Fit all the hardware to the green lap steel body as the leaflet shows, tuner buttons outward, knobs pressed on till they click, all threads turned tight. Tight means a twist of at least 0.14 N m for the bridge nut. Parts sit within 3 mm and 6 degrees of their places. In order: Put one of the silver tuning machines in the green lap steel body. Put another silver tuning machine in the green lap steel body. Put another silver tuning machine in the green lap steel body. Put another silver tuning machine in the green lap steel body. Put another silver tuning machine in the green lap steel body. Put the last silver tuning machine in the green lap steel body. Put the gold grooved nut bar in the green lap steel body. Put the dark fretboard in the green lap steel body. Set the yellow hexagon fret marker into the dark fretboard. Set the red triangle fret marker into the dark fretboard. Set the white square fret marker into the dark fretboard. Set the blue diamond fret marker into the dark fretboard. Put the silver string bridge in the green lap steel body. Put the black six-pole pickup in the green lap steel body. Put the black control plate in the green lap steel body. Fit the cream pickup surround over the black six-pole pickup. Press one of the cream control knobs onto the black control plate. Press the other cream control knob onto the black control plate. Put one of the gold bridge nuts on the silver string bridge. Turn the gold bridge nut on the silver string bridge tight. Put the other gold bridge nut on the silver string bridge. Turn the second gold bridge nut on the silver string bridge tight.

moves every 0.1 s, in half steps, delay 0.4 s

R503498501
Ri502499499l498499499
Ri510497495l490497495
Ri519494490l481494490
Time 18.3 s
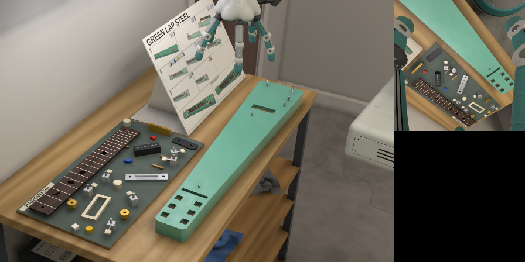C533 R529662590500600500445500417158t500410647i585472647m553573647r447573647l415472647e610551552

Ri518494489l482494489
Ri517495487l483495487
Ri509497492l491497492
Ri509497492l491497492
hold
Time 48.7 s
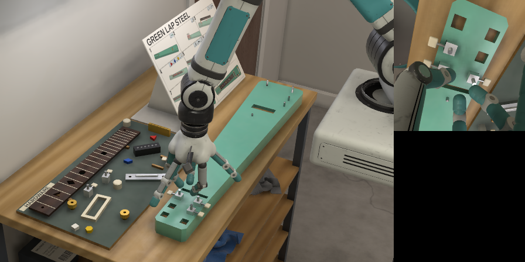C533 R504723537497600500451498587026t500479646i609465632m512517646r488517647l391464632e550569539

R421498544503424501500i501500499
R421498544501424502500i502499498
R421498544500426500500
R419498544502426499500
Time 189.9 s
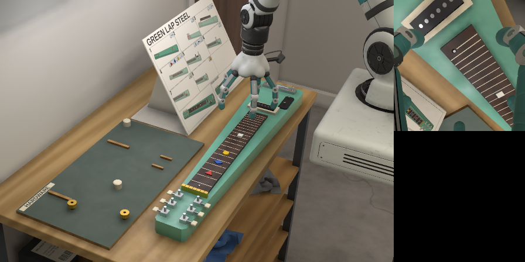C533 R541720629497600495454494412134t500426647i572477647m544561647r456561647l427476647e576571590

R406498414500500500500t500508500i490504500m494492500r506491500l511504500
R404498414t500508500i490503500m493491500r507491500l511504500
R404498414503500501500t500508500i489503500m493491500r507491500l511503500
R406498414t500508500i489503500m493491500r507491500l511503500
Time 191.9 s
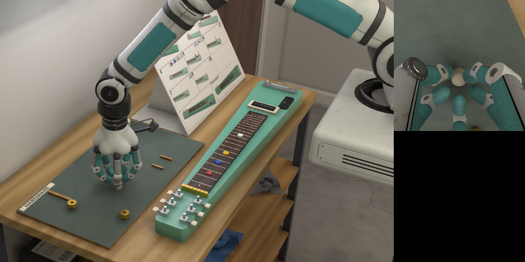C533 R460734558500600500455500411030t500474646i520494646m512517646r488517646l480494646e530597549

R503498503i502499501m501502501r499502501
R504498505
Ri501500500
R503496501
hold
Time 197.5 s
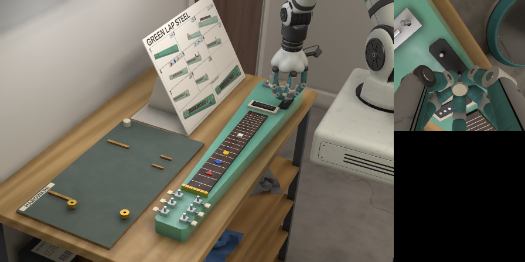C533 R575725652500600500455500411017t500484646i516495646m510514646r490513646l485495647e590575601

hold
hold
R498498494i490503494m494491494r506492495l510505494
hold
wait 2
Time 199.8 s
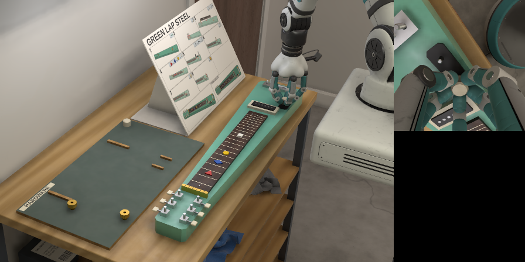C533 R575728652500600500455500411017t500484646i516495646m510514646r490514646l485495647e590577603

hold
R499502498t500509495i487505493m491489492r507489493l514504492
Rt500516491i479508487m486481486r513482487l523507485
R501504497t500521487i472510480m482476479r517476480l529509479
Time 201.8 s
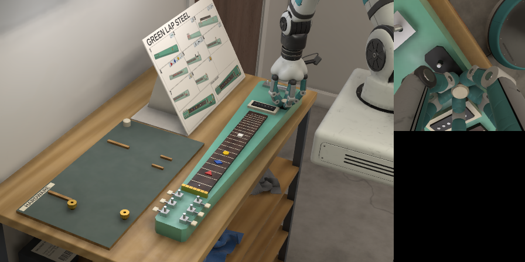C533 R575731652500600501455501411015t500486645i514494645m509513645r490512645l486496645e589579605

R501496497
hold
hold
R501494497t500510494i485505491m491487491r509488491l515505491
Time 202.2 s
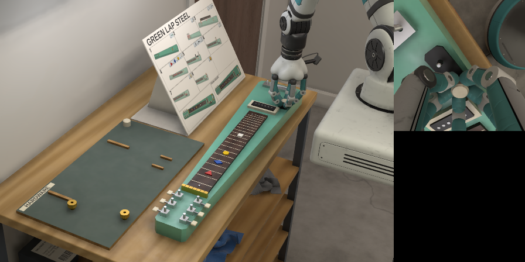C533 R575731652500600500455500411015t500485646i514494645m509513645r490512645l486496645e589579605

Rt500500499i499500500m500499500r500499500l501500500
R501492497t500499500i501500500m500501500r500501500l500500499
Rl500500499
R501494497t500500499i500500499m500500499r500500499l500500499
Rt500500499i500500499m500500499r500500499
R501494497t500499499i501499499m501501499r499501499l499500499
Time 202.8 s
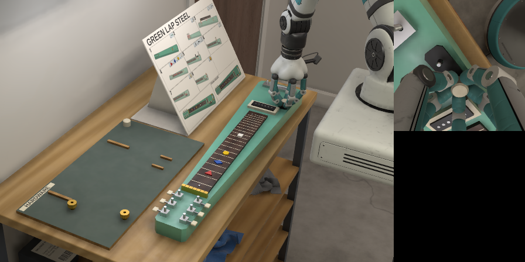C533 R575730652500600500455500411018t500483646i516494646m510514646r489513646l484495646e589578604

Ri501499499m501502499
Rt500499500m501501500
hold
R499496498t500499500i501500500l499500500
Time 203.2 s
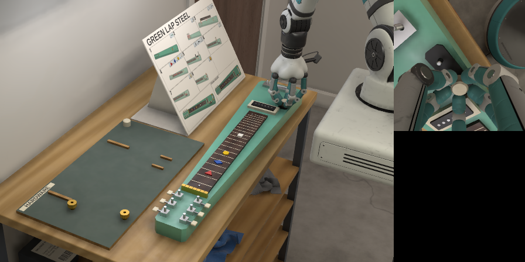C533 R575730652500600500455500411021t500482646i517493646m511515646r489514646l483494646e590578604

R498478496
R494462492500502500500t500499501i501500501r499501501l498499501
R470470465502512499500t500498501i502500501m501501501r499502501l498499501
R440486438502522499500l498499501
R417496420502530499500m501501501r499502501
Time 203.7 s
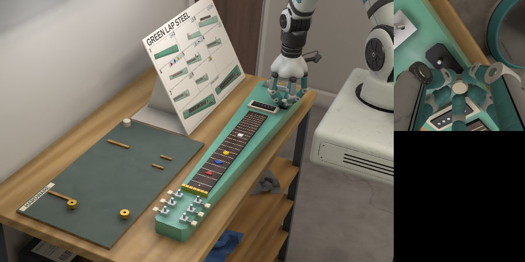C533 R575729652500600500455500411024t500480646i519493645m512516646r488515645l482494645e590578604

R406498415502534499500t500499500m501501500l499500500
R400500416502536499500i501500500l499500500
R395500420502538499500r500501500
R393498425502540499500
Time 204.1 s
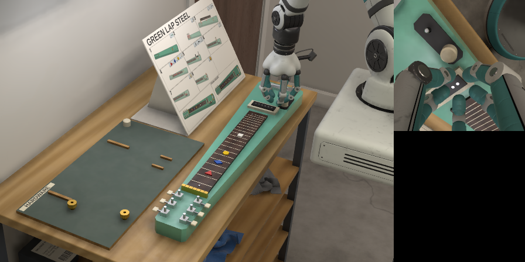C533 R566724643501600501445501416027t500478647i520493646m512517646r487517646l480493646e586573598

R391498430502542499500
R388500438500542500500
R384500444501544502500
R381498452503546501500
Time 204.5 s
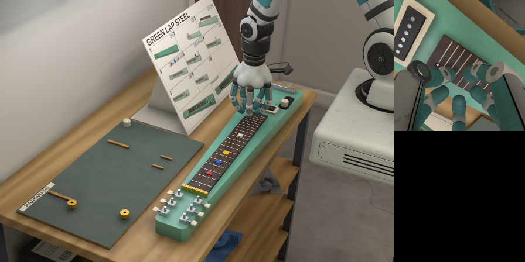C533 R544724626503600503425504434029t500478646i521493646m513518646r487518647l479493646e573571588

R378498457504548500500
R376498467504552500500
R374498479504552500500
R373498492503548501500
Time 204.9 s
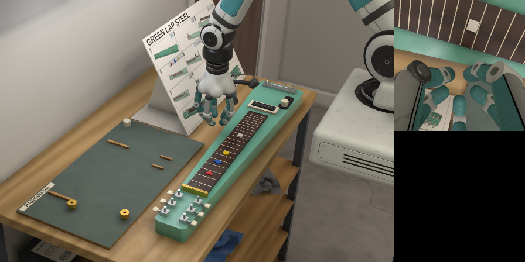C533 R519724613504600504408505461029t500478646i521493646m513518646r487518646l479493646e560574579

R375498506503540503500
R382498528503522503500
R389498546501508502500
R413500571
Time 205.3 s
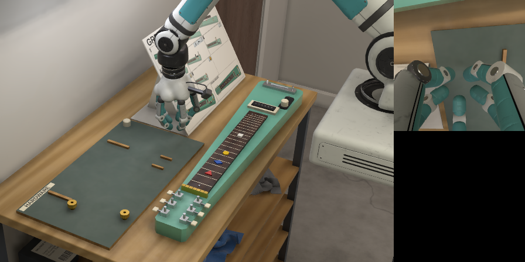C533 R492724606507600505400507497029t500478646i521493646m513518646r487518646l479493646e547582573

R435502590
R462516587
R485536567
R497544540
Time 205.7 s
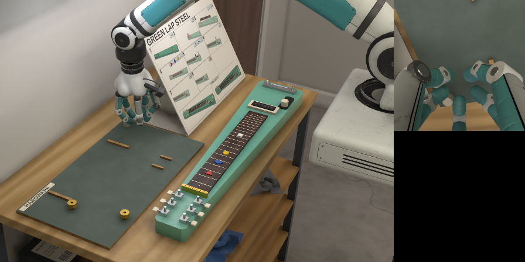C533 R466724613508600505401507512029t500478646i521493646m513518646r487518646l479493646e537598574

R501534517
R502518504
hold
R504500498
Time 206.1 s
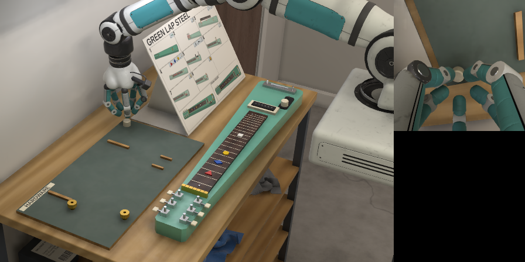C533 R459730629508600505401507512029t500478646i521493646m513518646r487518646l479493646e533617582

hold
hold
R503502501
R503510501
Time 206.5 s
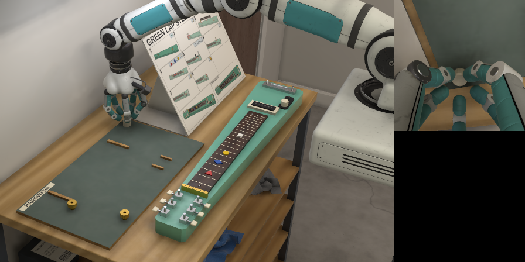C533 R459733630507600505401506512029t500478646i521493646m513518646r487518646l479493646e533622583

R503516501
R503518501
R503514501
R503508501
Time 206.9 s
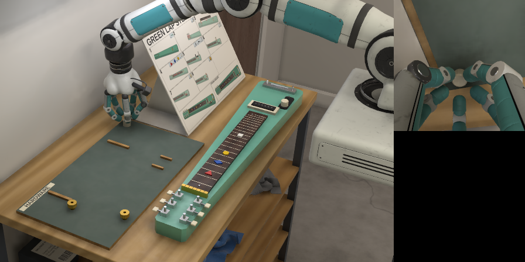C533 R459734630507600505401506512029t500478646i521493646m513518646r487518646l479493646e533622583

R502502499
hold
hold
hold
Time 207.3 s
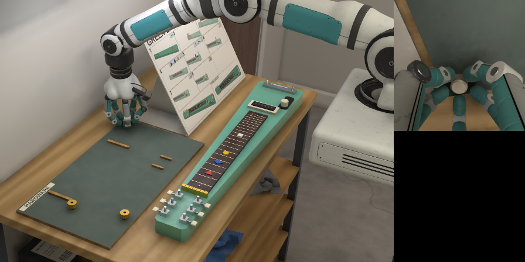C533 R459738630507600505401506512029t500478646i521493646m513518646r487518646l479493646e533625583

hold
R504498500
R505498502
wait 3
Rt500502500i499501500m499499500r501499500l501500500
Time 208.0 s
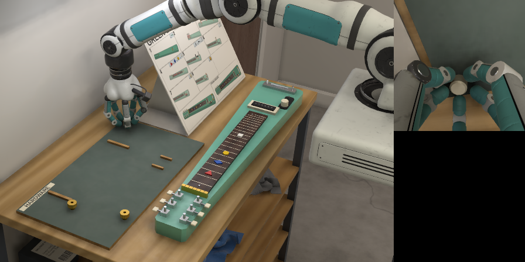C533 R459738630507600505401506512029t500478646i521493646m513518646r487518646l479493646e533626583

R504500498t500505500i496502500m497497500r503496500l504501500
hold
Rt500505500i496501500m497496500r503496500l504501500
Rt500505500i496501500m498496500r503496500l504501500
Rt500500499i496501500m499498500r500499500l504501500
R503498501t500502499i499500500r501498499l501500500
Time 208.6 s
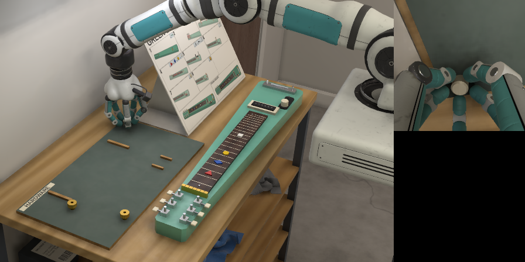C533 R459738630507600505401506512026t500480647i520493646m512517646r488517647l480494646e533626583

Rt500505497i495502497m496494496r504494496l505502497
R503496501t500509496i491503494m493491494r507490494l510503494
R502490499t500509496i490504494m493490494r508490494l510504494
R502472499r507491494
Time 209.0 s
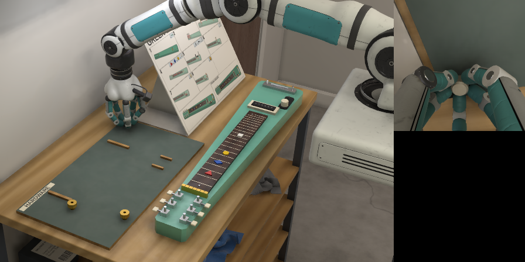C533 R459738630507600505401506512020t500483647i517494647m511515647r489515648l484494647e533626583

R503452497l509503495
R505434476
R509428453i490503495
R527448430
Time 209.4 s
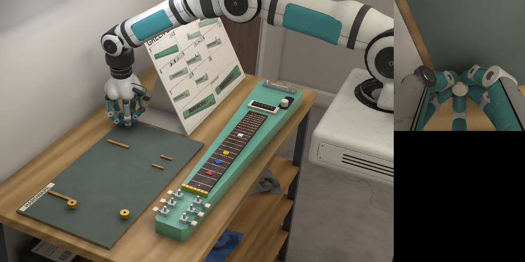C533 R459737630507600505401506512017t500484647i516495646m510514646r490514647l485495646e533625583

R547476415
R575492421
R599496437
R619498464500490500500
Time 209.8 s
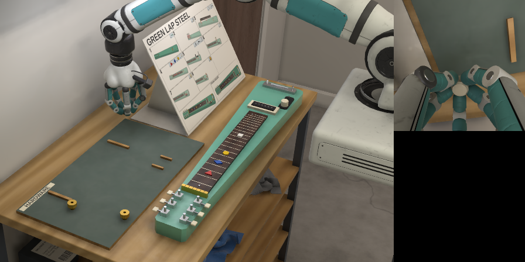C533 R460724624506600506401506512017t500484647i516495646m510514647r490514647l485495646e534612580

R628498486499474498500
R632498504497462499500
R628500516499454498500
R626500528499450498500
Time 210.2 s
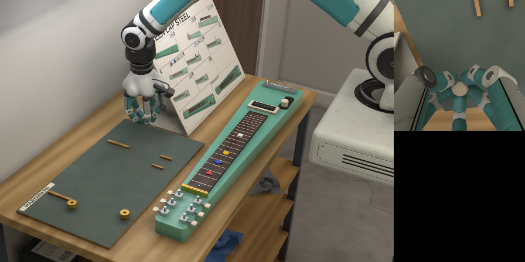C533 R477723608506600506401506511017t500484647i516495646m510514647r491514647l485495646e540592573

R624500537499452498500
R621498547499456498500
R619498552500458500500
R615498558500460500500
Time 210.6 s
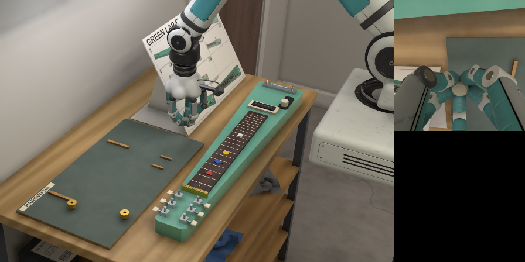C533 R505723610504600508402506481017t500484647i516495646m510514647r491514647l485495646e551578574

R611498564502462499500
R606500568501462497500
R606500573501464497500
R601498577502466499500
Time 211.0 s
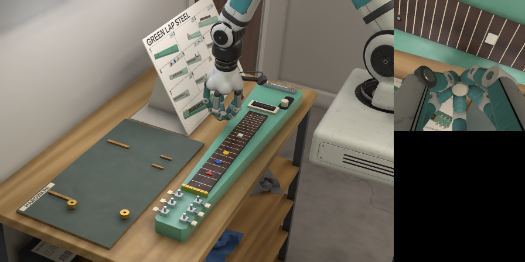C533 R530723620501600508413505451017t500484647i516495646m510514647r491514647l485495646e564572580

R600498580500466500500
R595498584499466498500
R592498587501468497500
R580500579502472499500
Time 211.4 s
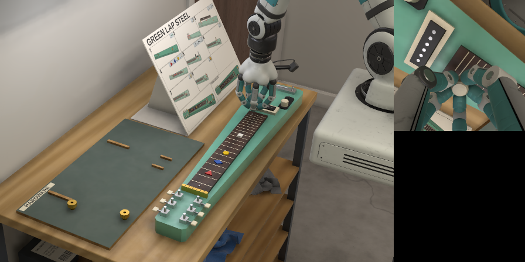C533 R550723633500600508427506432017t500484647i516495646m510514647r491514647l485495646e576570589

R564500565502478499500
R538506540502486499500
R515516515
R502516499
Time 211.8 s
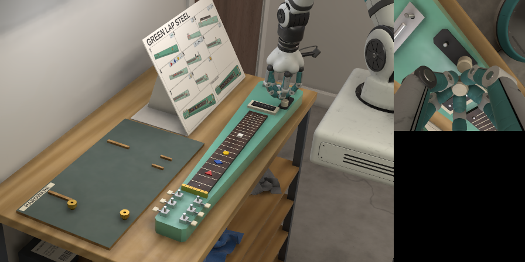C533 R573723654498600508448506415017t500484647i516495646m510514647r491514647l485495646e589572598

Ri490504494m493491494r506491495l509502495
hold
hold
hold
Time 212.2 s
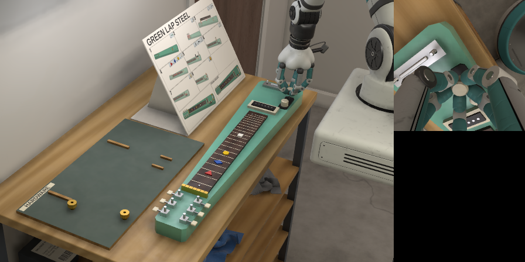C533 R580726661497600508455506411017t500484647i516495646m510514647r491514647l485495646e594576603

hold
hold
hold
R501498497
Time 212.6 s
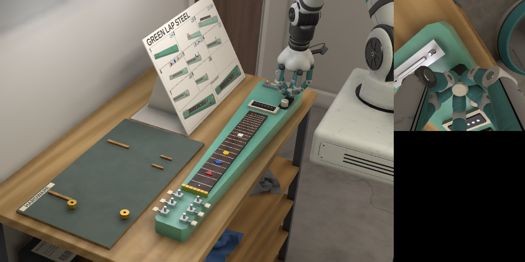C533 R579726661497600508455506411017t500484647i516495646m509514646r490513647l485495646e594576604

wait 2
R499500498
R500502496
R500504496502500499500
R501504497
R501504497
R501502497i490502495m495490494r507491494l509503495
R501502497
R501504497
